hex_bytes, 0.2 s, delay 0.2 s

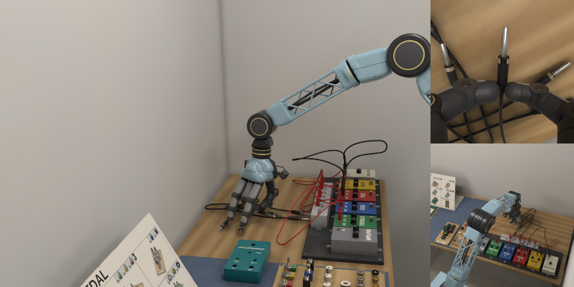R 104 678 1608, -7 100 -5, -73 -9 -68, 5, tips 0 -15 158, 30 100 175, 0 13 160, -30 95 176. Base. Camera 722, -1 27 96, 100 5 0

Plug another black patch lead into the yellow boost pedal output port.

79F8186168047C67DBFFF800800800800800800800800800800800800800800800
